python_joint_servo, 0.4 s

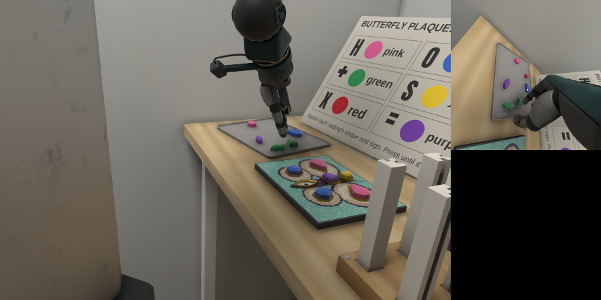R joints 13 85 108 -52 -28, 470 -96 58, 3 -30 -95, 99 16 -1, 16, tips 15 25 124, 15 69 125, 6 43 74. Torso joints 940. Base. Camera -175 -226 262, 87 33 -37, 37 -93 3
arm.servo_j([0.225, 1.479, 1.882, -0.909, -0.486])
arm.gripper.move(0.016)
arm.move_thumb(0.015, 0.025, 0.124)
arm.move_index(0.015, 0.069, 0.125)
arm.move_middle(0.006, 0.043, 0.074)
torso.move(0.940)
base.move(0.000, 0.000, 0.000)

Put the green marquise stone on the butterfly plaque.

arm.servo_j([0.197, 1.542, 1.819, -0.942, -0.543])
arm.move_index(0.015, 0.068, 0.125)
